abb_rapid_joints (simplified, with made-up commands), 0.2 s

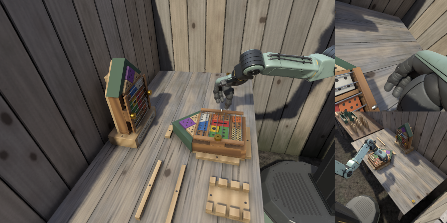R joints -14 10 94 -36 -96 74, 578 8 128, -1 1 -100, 40 -91 -1, 37, tips 19 28 149, 31 84 150, 8 84 150, -13 48 79. Torso joints 831. Base. Camera 698 751 637, 15 -79 -59, -99 -11 -10
MoveAbsJ [-14.4,9.9,94.3,-36.2,-96.2,73.7], v10, fine, tool0;
g_MoveTo 36.5;
Set_thumb [19.4,28.3,148.5];
Set_index [30.8,83.7,150.1];
Set_middle [7.7,84.1,150.3];
Set_ring [-13.3,48.2,79.4];
Set_torso [831.3];
Set_base [0.0,0.0,0.0];

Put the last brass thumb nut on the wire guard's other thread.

MoveAbsJ [-6.5,5.2,99.3,-33.8,-89.4,63.8], v400, fine, tool0;
g_MoveTo 36.4;
Set_thumb [19.5,28.2,148.5];
Set_middle [7.7,84.1,150.2];
Set_ring [-13.3,48.2,79.5];
